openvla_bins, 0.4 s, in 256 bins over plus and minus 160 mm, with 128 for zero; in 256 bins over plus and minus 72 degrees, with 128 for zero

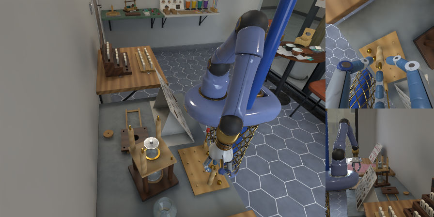R 216 244 765, -2 77 64, -74 -45 51, 33, tips 0 -25 146, 21 12 147, -22 12 147. Base. Camera 815, 2 -77 -64

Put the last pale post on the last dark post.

127 140 139 128 128 128 42 128 132 128 125 126 128 132 126 128 128 128 128
